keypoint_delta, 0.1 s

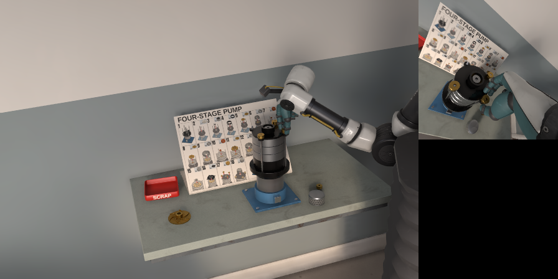R 197 597 1309, -2 100 0, -12 -1 99, 28, tips 15 26 125, 23 68 126, 6 68 125, -10 40 66, -21 39 60. Base. Camera 880, -4 43 90, 100 9 0

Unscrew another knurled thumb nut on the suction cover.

R497501500488499499520500497t500500500i500500500m500500500r500500500l500500500 B500500500
